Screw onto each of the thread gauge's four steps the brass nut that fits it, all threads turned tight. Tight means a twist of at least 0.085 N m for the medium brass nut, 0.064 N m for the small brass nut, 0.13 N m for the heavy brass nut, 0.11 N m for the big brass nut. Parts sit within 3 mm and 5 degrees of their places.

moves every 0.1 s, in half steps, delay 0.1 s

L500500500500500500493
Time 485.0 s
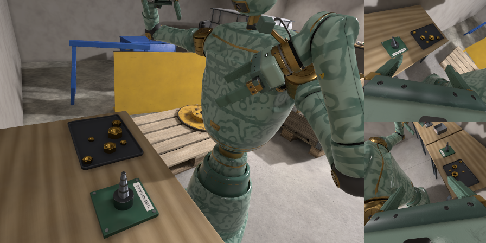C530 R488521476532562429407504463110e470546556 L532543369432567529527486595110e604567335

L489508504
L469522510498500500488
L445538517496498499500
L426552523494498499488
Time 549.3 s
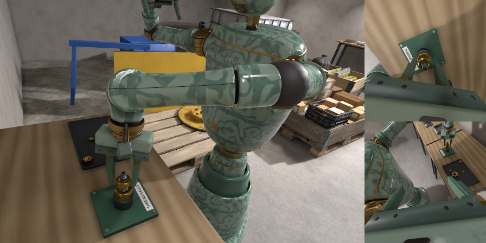C530 R488521476532562429407504463110e470546556 L480595343498600497401497487043e553530348

L502500500506402499500
L500498500502400500500
L500498500500402500500
L502500500500400502500
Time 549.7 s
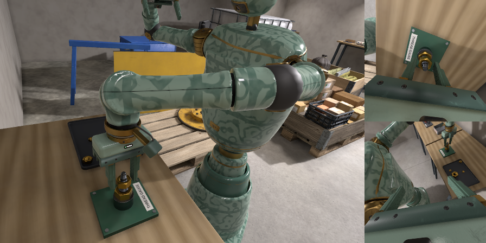C530 R488521475532562429407504463110e470546556 L480595343500600500434500425043e552531349

L502500500500402502500
L502500500500416502500
L500498500500436502500
L500498500500460500500
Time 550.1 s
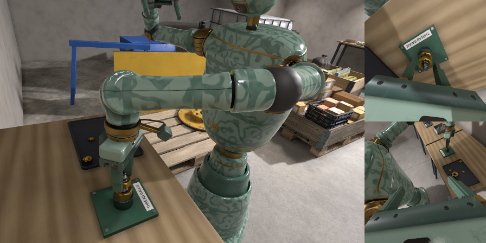C530 R488521475532562429407504463110e470546556 L480595343500600500487499401043e552532348

hold
L502500500
hold
L502500500500500500481
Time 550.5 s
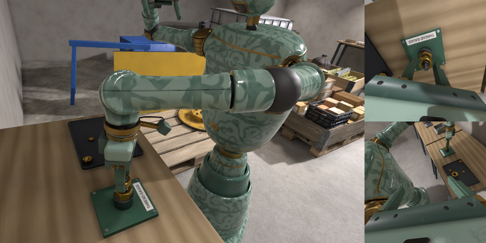C530 R488521476532562429407504463110e470546556 L480595343500600500505500400043e552532348

L502500500500502500500
L504504501500504500500
L503504503500518500500
L503504503500538500500
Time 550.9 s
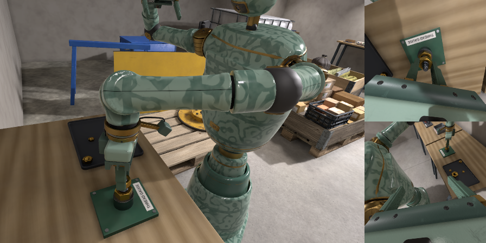C530 R488521476532562429407504463110e470546556 L480595343500600499500499400030e552532348

L503504503500568500492
L504504501500596498500
L504504501500610498500
L504504501500616498500
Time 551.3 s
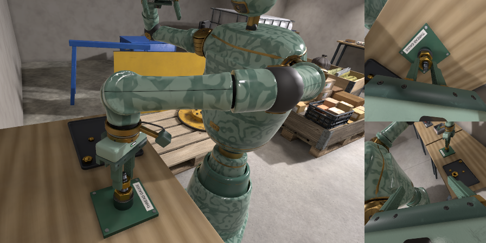C530 R488521476532562428407504463110e470546556 L480595343499600500442499419030e553531348

L502504500501616496500
L502504500499616496500
L502504500498614498500
L502504498498616498500
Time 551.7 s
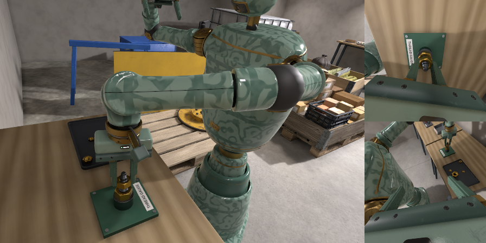C530 R488521476532562429407504462110e470546556 L480596343499600500401499489030e552530348

L502504498499616496500
L502504498499616496500
L500504500498616498500
L500504500498618498500
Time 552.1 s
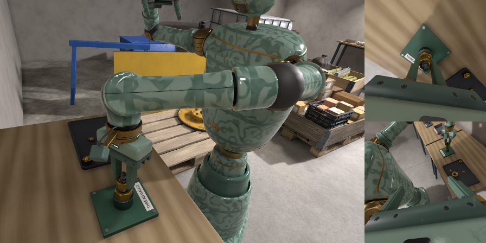C530 R488521476532562429407504462110e470546556 L480596343499600501425499566030e552530348

L500504500498618498500
L500504500498616498500
L500504500498616498500
L500504500498618498500
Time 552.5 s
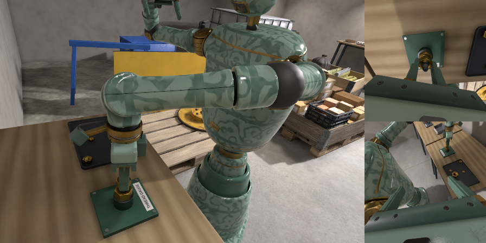C530 R488521475532562429407504462110e470546556 L481596343499600501499499600030e552529349

L500504502498618498500
L500504502498616498500
L500504502498614498500
L500504502498616498500
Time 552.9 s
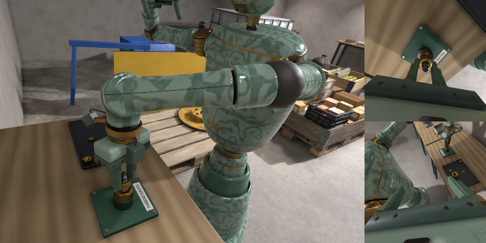C530 R488521475532562429407504463110e470546556 L481596343500600501574500568030e552529349

L499504504498616498500
L499504504498618498500
L499504504498618498500
L501504504498614498500
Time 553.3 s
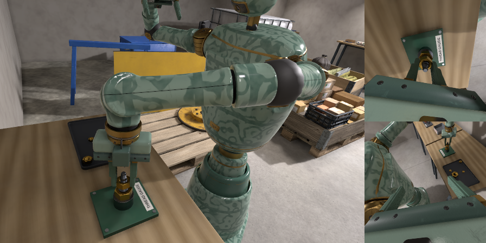C530 R488521475532562429407504463110e470546556 L480596343499600500600501501030e552529349

L501504504498582498500
L501504504498536498500
hold
hold
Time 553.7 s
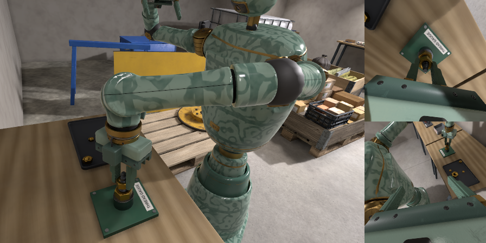C530 R488521476532562429407504463110e470546556 L480596343499600500589501455030e552528349

L500498500500500500500
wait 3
L502502502498490498513
L503504503498472498500
L503504505500438498500
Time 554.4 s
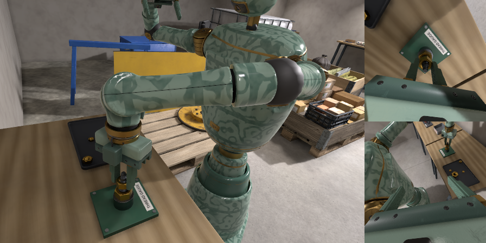C530 R488521476532562429407504463110e470546556 L480597343500600499593500464043e551528349

L502500502500406500500
L500498500500388502500
L500498500500384502500
L502500500500384502500
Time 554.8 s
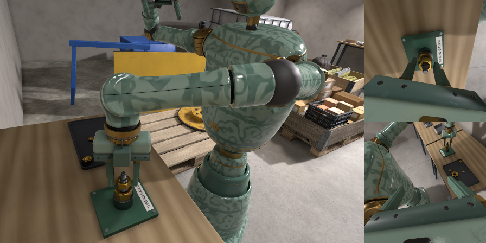C530 R488521476532562429407504463110e470546556 L480597343501600500593499537043e551529349

L502500500500386502500
L502500500500388502500
L502500500500386502500
L500500500500384502500
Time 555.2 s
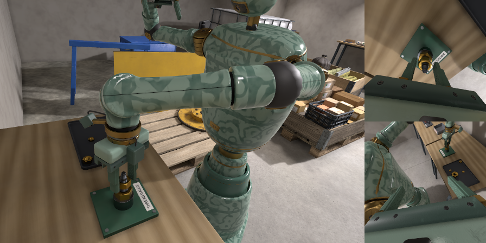C530 R488521476532562429407504463110e470546556 L480597343500600500534499594043e552530349

L500498500500386502500
L500498500500384502500
L502500502500388502500
L502500500500388502500
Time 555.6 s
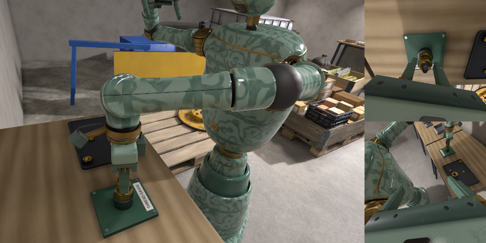C530 R488521476532562429407504463110e470546556 L480597343500600501453499588043e552531348

L500498500500386500500
L500498500500384500500
L502500502500386502500
L502500500500386502500
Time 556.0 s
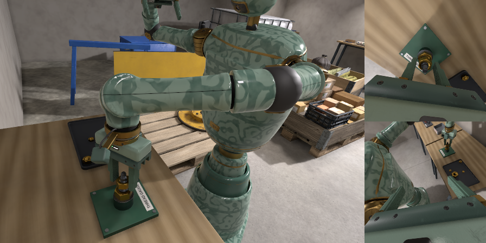C530 R488521476532562429407504463110e470546556 L480597343500600501403500525043e552532348

L502500498500384502500
L500500500500384502500
L500498500500386502500
L502498500500386500500
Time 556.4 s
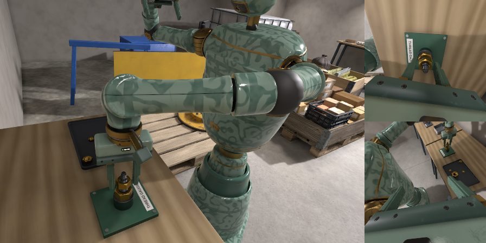C530 R488521476532562429407504463110e470546556 L480597343499600500417499445043e553533347

L502500500500386500500e495498503
L500500502500388502500
L500498502500392502500
L502500500500420500500
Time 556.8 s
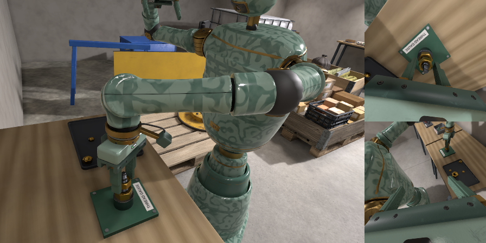C530 R488521476532562429407504462110e470546556 L480597343500600500483500401043e552533348

L502502500500454500481
L502502500500480500500
L502500500500500500500
L502500502500524500500
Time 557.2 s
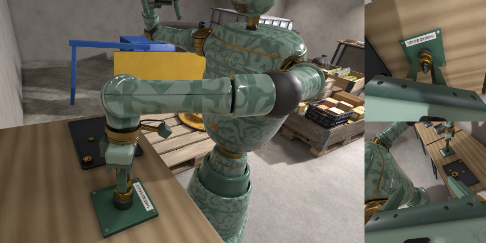C530 R488521475532562429407504463110e470546556 L480597343500600500504500400030e552533348

L502500502500548500500
L502500502500578500492
L502500502500602498500
L502500502500614498500
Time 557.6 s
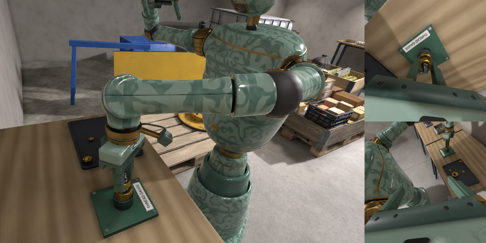C530 R488521475532562429407504463110e470546556 L480597343499600500454499411030e553533348

L502500502500616498500
L502500502500618498500
L502500502500618498500
L502500502499616496500
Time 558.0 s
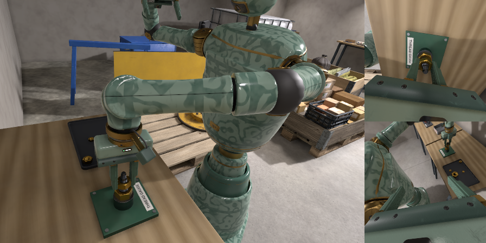C530 R488521475532562429407504463110e470546556 L480597343499600501403499475030e553532348

L502500502499616496500
L502500502498616498500
L502500502500614498500
L502500502501612496500
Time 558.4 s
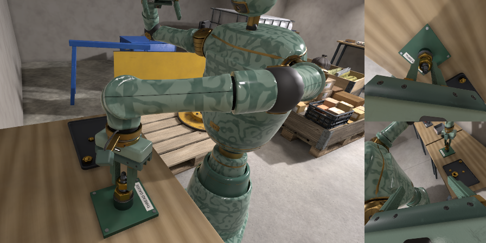C530 R488521475532562429407504463110e470546556 L480597343499600501417499555030e552531348

L502500502499616496500
L502500502498614498500
L502500502498616498500
L502500502498614498500
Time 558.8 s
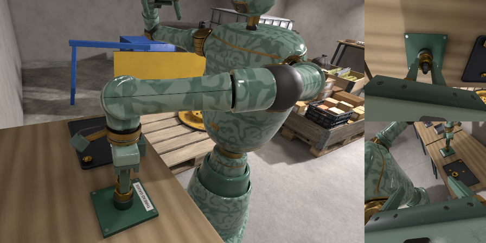C530 R488521475532562429407504463110e470546556 L480597343500600501486499599030e552531349

L502500502498614498500
L502500500498614498500
L502500500498614498500
L502500500498614498500
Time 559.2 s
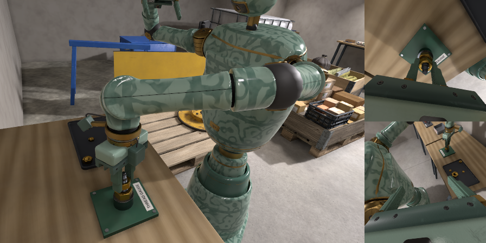C530 R488521475532562429407504463110e470546556 L480597343500600501556499583030e552530349

L502500500498614498500
L502500500498616498500
L502500500498616498500
L502500500497614497500
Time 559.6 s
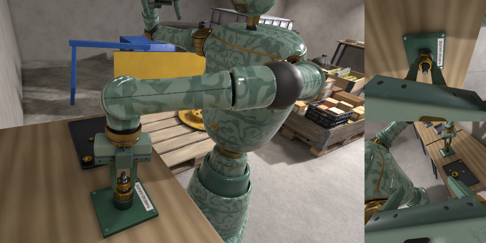C530 R488521475532562429407504463110e470546556 L480598343499600501600501504030e552530349

L502500500497606497500
L502500500498568498500
L502500500498526498500
hold
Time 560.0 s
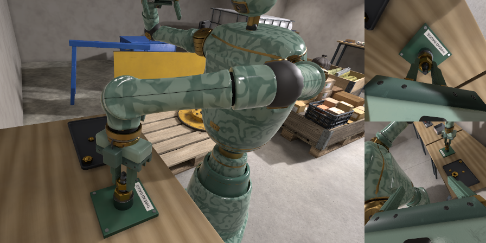C530 R488521476532562429407504463110e470546556 L480598343499600500589501455030e552529349

hold
L502500500498488498513
L502500500498470498500
L502500500498436500500
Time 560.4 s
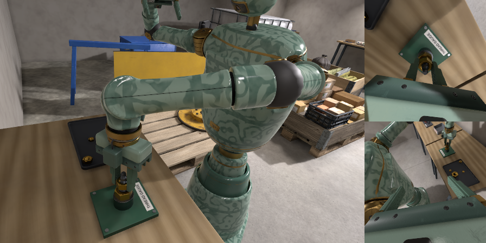C530 R488521476532562429407504463110e470546556 L480598343500600500593500463043e551529349

L500498500500404500500
L500498500500390502500
L500500500500386502500
L502500500500386502500
